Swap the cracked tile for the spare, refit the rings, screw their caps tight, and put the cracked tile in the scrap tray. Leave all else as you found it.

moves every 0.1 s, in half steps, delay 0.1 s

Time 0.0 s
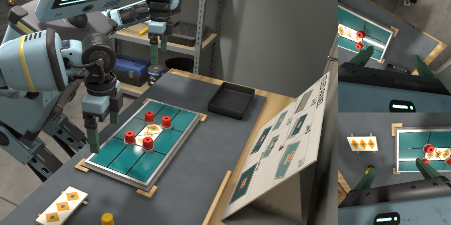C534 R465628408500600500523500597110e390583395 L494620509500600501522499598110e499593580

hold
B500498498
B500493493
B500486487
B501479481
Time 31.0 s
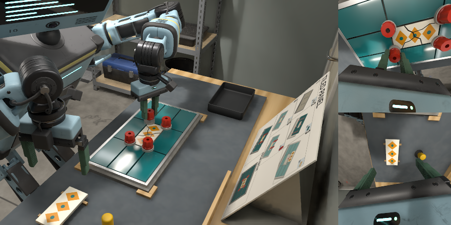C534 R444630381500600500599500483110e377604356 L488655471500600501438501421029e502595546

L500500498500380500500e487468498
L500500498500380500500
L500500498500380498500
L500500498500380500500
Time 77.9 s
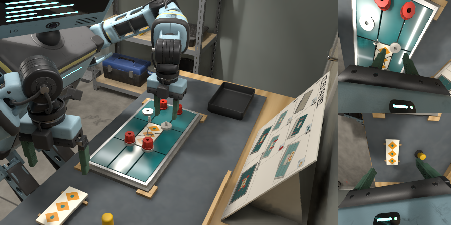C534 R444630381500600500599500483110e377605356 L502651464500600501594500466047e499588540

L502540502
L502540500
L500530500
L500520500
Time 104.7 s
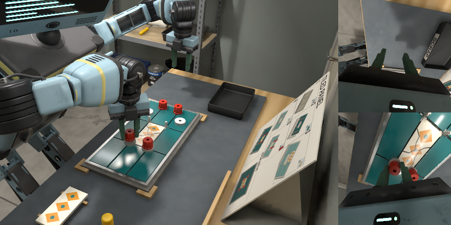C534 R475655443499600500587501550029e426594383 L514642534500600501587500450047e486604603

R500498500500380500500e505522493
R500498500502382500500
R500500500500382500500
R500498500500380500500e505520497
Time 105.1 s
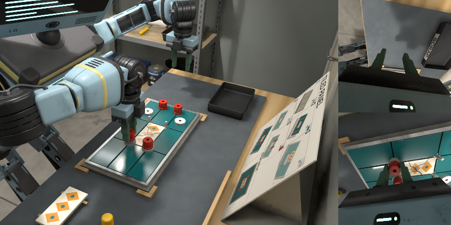C534 R475655442499600500516500599029e428599382 L514642534500600501587500450047e486604603

R500500502502380500500
R500500502502380500500e503520495
R500500502502380500500
R500500502502380500500e504518497
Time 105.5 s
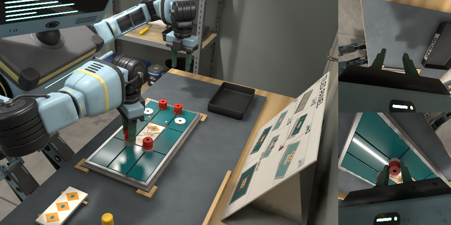C534 R475655442499600500433500574029e429603381 L514642533500600501587500450047e486604603

R500500502502380500500
R500500502502380500500
R500500502502380500500e504518499
R498500502502380500500
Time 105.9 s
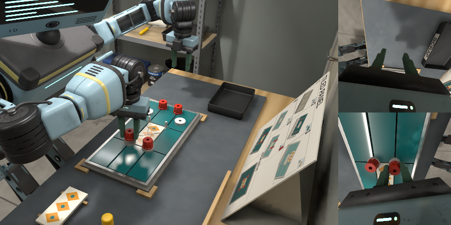C534 R475654442499600500400499495029e430607381 L514642534500600501587500450047e486605603

R498500502502380500500e502514498
R498500502500380500500
R498500502500380500500
R498500502502382502500e502514498
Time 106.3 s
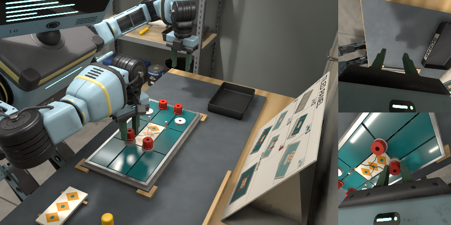C534 R475654442500600500442500418029e431611381 L514642534500600501587500450047e486605603

R498500502500380500500
R498500500500380500500
R498500500500380502500e502512500
R498500500500388500514
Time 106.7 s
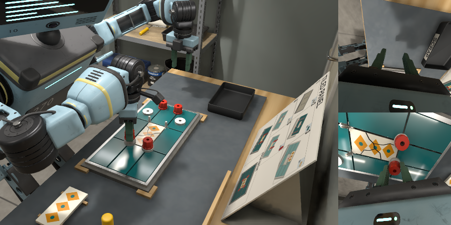C534 R475654443500600500526500403029e431613381 L514642534500600501587500450047e486604603

R498500500500428500509
hold
hold
R500500500500508500500e498486500
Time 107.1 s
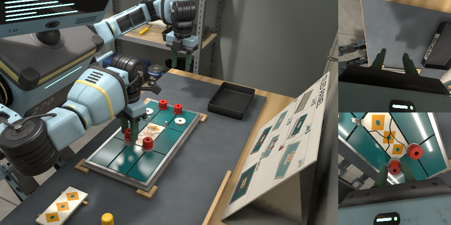C534 R475654443500600500564500423038e431614381 L514642534500600501587500450047e486604603

R500500500500550500500e491466498 Le500500500
R500500500500596500500
R500500500500616500500e494476499
R500500500502620502500
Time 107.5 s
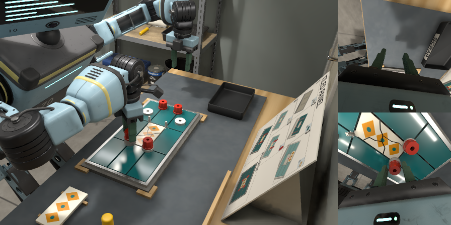C534 R475654443500600500522500402038e430609381 L514642534500600501587500450047e486604603

R500498498500620500500e493484497
R500500500500620500500e496480503
R500500500500620500500
R500500500500620500500e494478501
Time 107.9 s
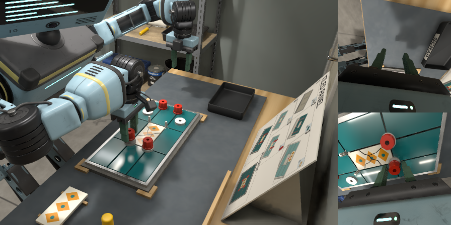C534 R475654443500600500438500422038e429605381 L514642534500600501587500450047e486605603

R500500500500620502500
R500498500500620502500
R500500500500614500500
R500500500500608500500
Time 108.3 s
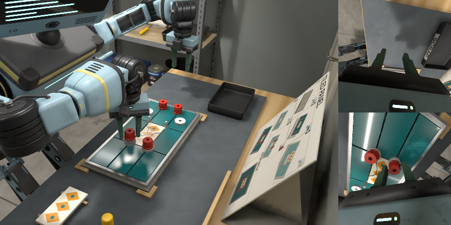C534 R475654443500600500400499510038e428602381 L514642534500600501587500450047e486604603

R500500500500610500500
R500500500500616500500e497482505
R500500500500618502500
R500498500500620502500e495478505
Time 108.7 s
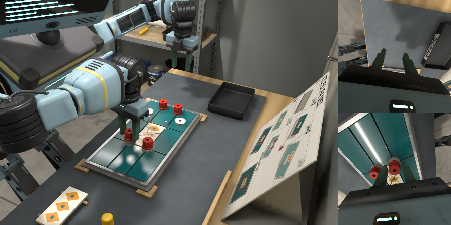C534 R475654443499600500441500581038e428598382 L514642534500600501587500450047e486605603

R500500500500620500500
R500500500500620500500e493472507
R500500500500620500500
R500500500500622500500e494472509
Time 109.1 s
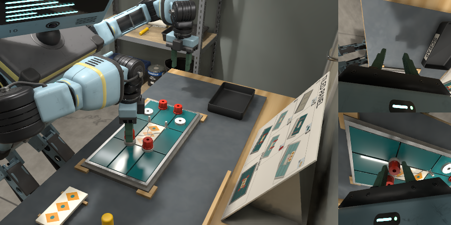C534 R475654442499600500516500599038e426593383 L514642534500600501587500450047e486604603

R498500500500620500500
R500500502500618500461e492472510
R500500502500584500500
R500498500500536500500
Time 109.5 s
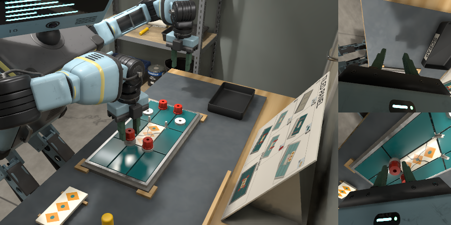C534 R475654443499600500588501548030e425588385 L514642534500600501587500450047e486605603

hold
hold
R500498500500500500500
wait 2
R500498500500454500500
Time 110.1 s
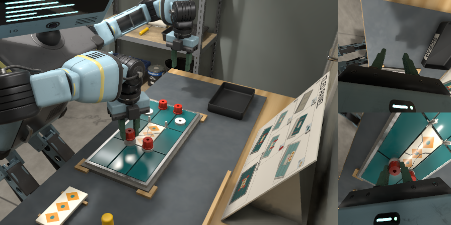C534 R475654443499600500587501549029e425587385 L514642534500600501587500450047e486605603

R500498500500408500500e504520491
R500498500502392500500
R500498500500390500500e504522491
R500496500500388500500
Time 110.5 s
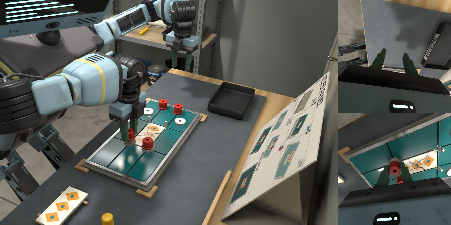C534 R475654442499600500535500594029e426592383 L514642534500600501587500450047e486605603

R500496500502390500500e505522493
R500496502500390500500
R500496502500390500500e507522496
R500496502502388500500
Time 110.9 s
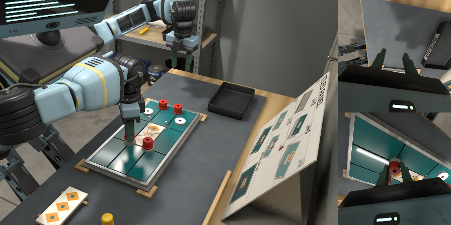C534 R475654442499600500455500589029e427598382 L514642533500600501587500450047e486605603

R500496502500388500500e504514497
R500496502500388500500
R500496502502388500500
R500496502502388500500e504516497
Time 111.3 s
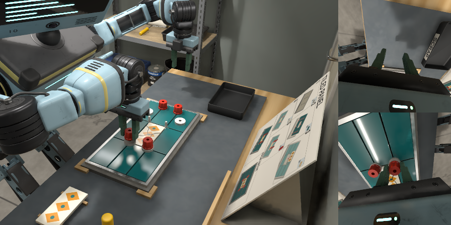C534 R475654442499600500404499527029e428602381 L514642533500600501587500450047e486605603

R500496502500390500500
R498494502500390500500
R498494502502390500500e504516499
R498494502500388500500
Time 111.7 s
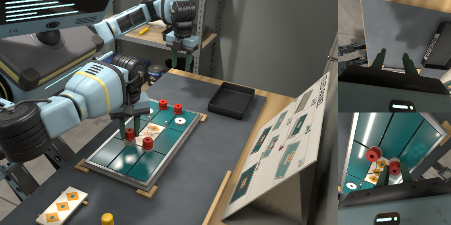C534 R475653442500600500415500447029e429606381 L514642533500600501587500450047e486605603

R498498502500388500500e504516499
R500502500500388500500
R500502500500388500500e504512501
R500500500500388500500
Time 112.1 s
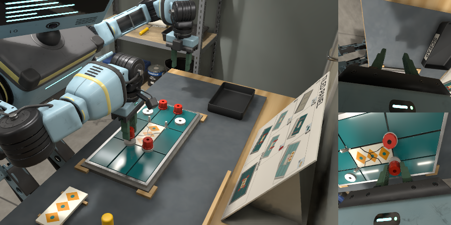C534 R475653443499600500482500402029e430609381 L514642534500600501587500450047e486605603

R500498500500398500500
R500500500500436500500
R500500500500476500500
hold
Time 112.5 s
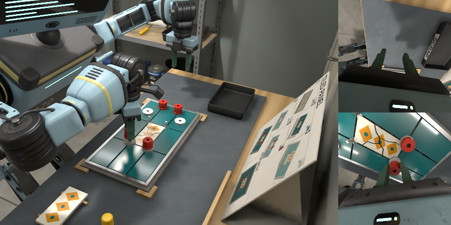C534 R475653443499600500531500405029e431611381 L514642534500600501587500450047e486604603

hold
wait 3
R500502500
hold
hold
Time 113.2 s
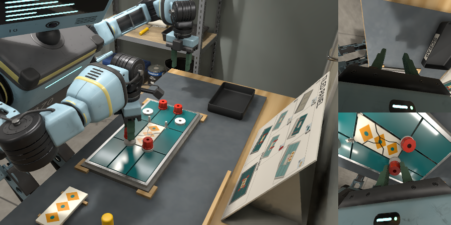C534 R475653443499600500531500405029e431611381 L514642534500600501587500450047e486604603

hold
R499478496500506500500e493482497
R495462487500518500500e489470496
R485468466500550500500e471476477
R475486446500582500500e455490460
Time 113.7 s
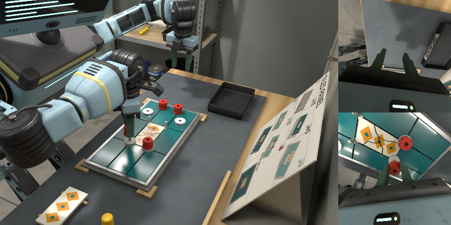C534 R474648441499600500521500402029e428607379 L514642534500600501587500450047e486605603

R471496436500598500500e449490457
R469500435500600500500e445492458
R469506437500600502500e443500458
R472514442500592502500e448502465
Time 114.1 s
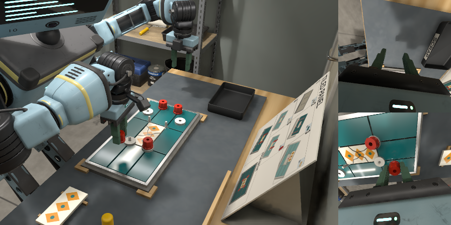C534 R468648427500600500451500413029e416606369 L514642534500600501587500450047e486605603

R482536461498560500500
R493556483498526500500
R499552496
R502532500
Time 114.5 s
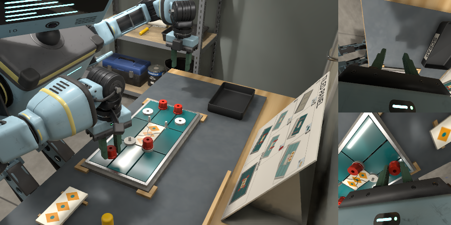C534 R465656420499600500422499437029e411610366 L514642534500600501587500450047e486605603

R500514500
hold
hold
hold
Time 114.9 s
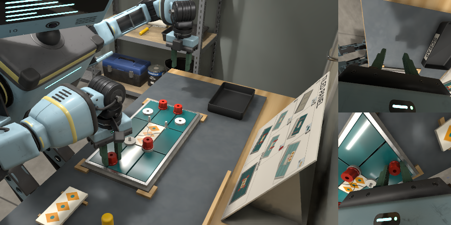C534 R465659420499600500423499437029e411611365 L514642534500600501587500450047e486605603

R500500500500500500515
R500500500500500500512
hold
hold
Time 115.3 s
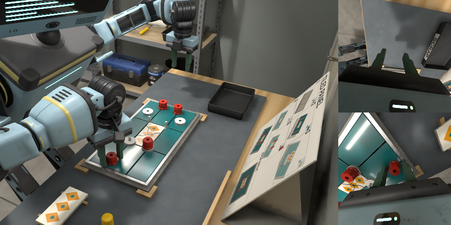C534 R465659420499600500423499437041e411611365 L514642534500600501587500450047e486605603

R500488500
R500466500
R504452509500514500500
R511452526500538500500e520464520
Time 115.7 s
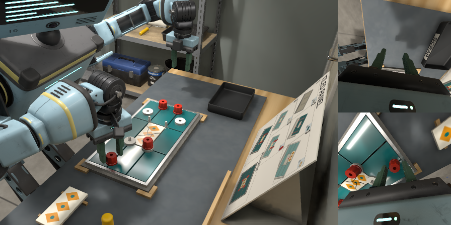C534 R465653421499600500420500440041e412608366 L514642533500600501587500450047e486605603

R521464543500564500505e532462530
R528484558500586500500e542466539
R529500566500598500500e547476542
R530506568500602500500e548476548
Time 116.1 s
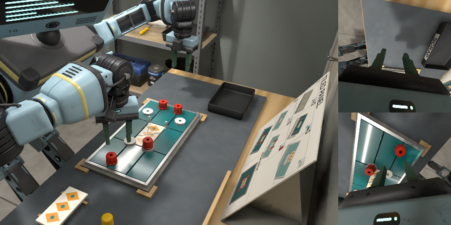C534 R471649434499600500400499504046e420601374 L514642534500600501587500450047e486604603

R528506558500592500500e539480541
R521502547502574500500e529486533
R512502528502546500500e519492523
R506502511500520500500e506492509
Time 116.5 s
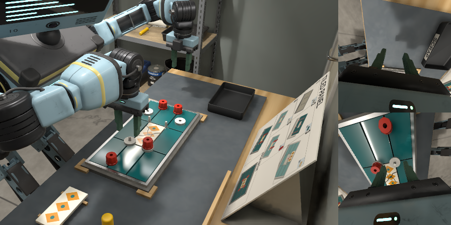C534 R475649442499600500412499547046e427598382 L514642534500600501587500450047e486605603

R502500502e500496502
Re500500500
hold
hold
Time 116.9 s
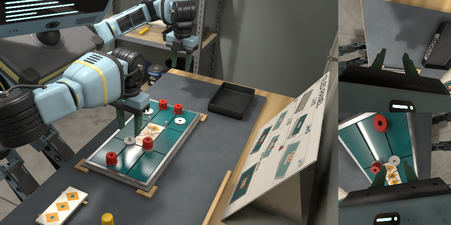C534 R475649443499600500413499549046e427597382 L514642534500600501587500450047e486605603

R500514500
R500530498
R500540498
R500540500
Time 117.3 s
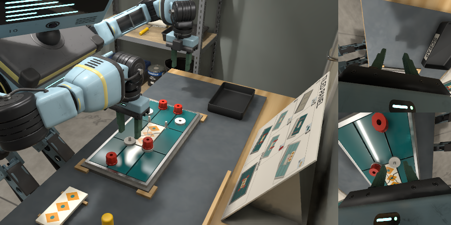C534 R475655442499600500413499549046e428600382 L514642534500600501587500450047e486605603

R500530500
R500518500
R500510500
hold
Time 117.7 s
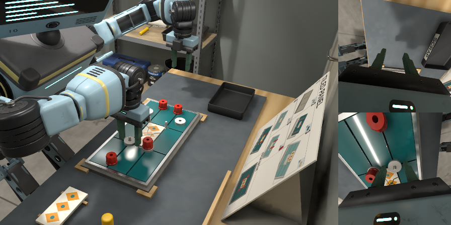C534 R475659442499600500413499549046e429603381 L514642534500600501587500450047e486605603

hold
R500498500500500500460
R500498500500500500460
R500500500500500500460
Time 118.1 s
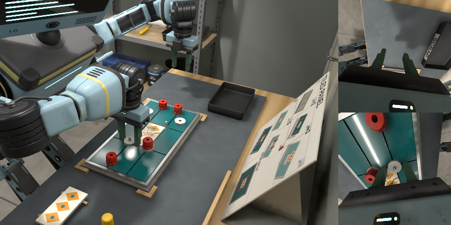C534 R475659442499600500413499549035e429603381 L514642534500600501587500450047e486605603

R500500500500500500490
R500500500500500500490
R500500500500500500490
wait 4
R498480500
R498458500500504500500
R491444496500520500500e486464501
